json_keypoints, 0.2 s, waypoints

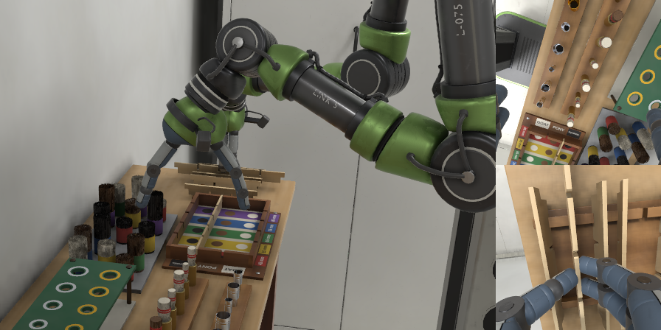R 397 -445 42, 0 8 -100, 1 100 8, 0, tips 0 -8 144, 12 7 146, -12 7 146. L 360 161 223, 0 0 -100, 96 26 0, 126, tips 0 75 145, 12 -74 147, -12 -74 147. Base. Camera 160 1187 675, 11 -93 -36, -99 -14 5
{"right": {"points": [397.6, -455.0, 162.0, 397.3, -455.0, 41.6, 397.6, -435.1, 43.3], "thumb": [0.0, -8.1, 144.0], "index": [11.5, 7.0, 146.0], "middle": [-11.5, 6.9, 146.2]}, "left": {"points": [361.1, 160.7, 342.6, 431.0, 180.0, 222.2, 290.0, 141.6, 222.9], "thumb": [0.0, 75.2, 145.4], "index": [11.5, -74.1, 146.5], "middle": [-11.5, -74.1, 146.5]}, "base": [0.0, 0.0, 0.000]}

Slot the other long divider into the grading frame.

{"right": {"points": [386.7, -446.5, 188.0, 386.3, -446.5, 67.6, 385.0, -426.5, 69.3], "thumb": [0.0, 9.4, 134.2], "index": [11.5, -7.5, 138.6], "middle": [-11.5, -8.3, 138.6]}, "left": {"points": [360.7, 160.9, 342.6, 430.7, 180.2, 222.4, 289.8, 141.8, 222.9]}}
